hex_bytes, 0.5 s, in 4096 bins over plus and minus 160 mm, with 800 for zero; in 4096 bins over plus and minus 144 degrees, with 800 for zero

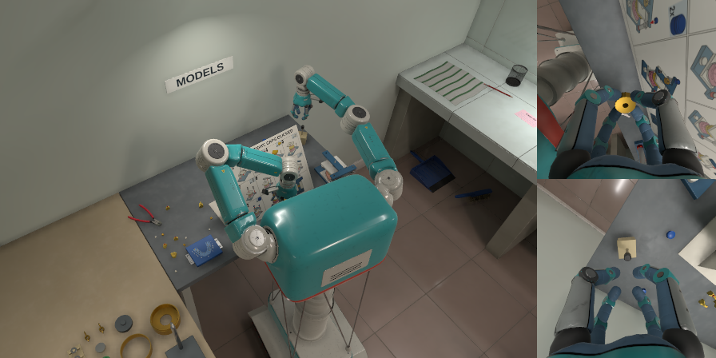R 168 1312 1487, 0 100 -2, -90 0 -44, 29, tips 0 -21 123, 21 0 123, 0 21 123, -20 0 123. L 87 1384 1047, -2 100 8, -90 -6 44, 22, tips 0 17 122, 19 0 123, 0 -19 122, -17 0 124. Base. Camera 1474, 1 77 64, 100 -2 0

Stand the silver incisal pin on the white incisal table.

8048007FE800800800C6C800800800800800800800800800800800800843780AFE7FF8037FCF228008008008008008008008008008008008007FC800800
